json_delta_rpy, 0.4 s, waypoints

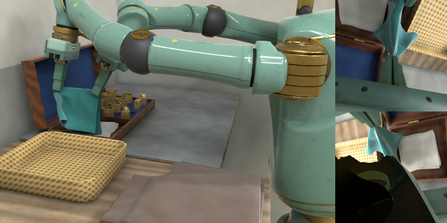R 602 181 155, 36 22 -91, 24 -96 -13, 10. L 700 216 160, 11 16 -98, -26 96 13, 2. Base. Camera 64 1033 411, 35 -89 -29, -92 -38 5

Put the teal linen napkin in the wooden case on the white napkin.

{"right": {"position": {"x": 0.6, "y": -7.5, "z": -18.1}, "rotation": {"roll": 0.9, "pitch": -0.3, "yaw": -0.5}, "grip": 0.05}, "left": {"position": {"x": 0.8, "y": -6.4, "z": -12.4}, "rotation": {"roll": 0.7, "pitch": 0.3, "yaw": -0.2}, "grip": 0.00}, "base": {"forward": 0.1, "left": 0.1, "turn_left": 0.0}}
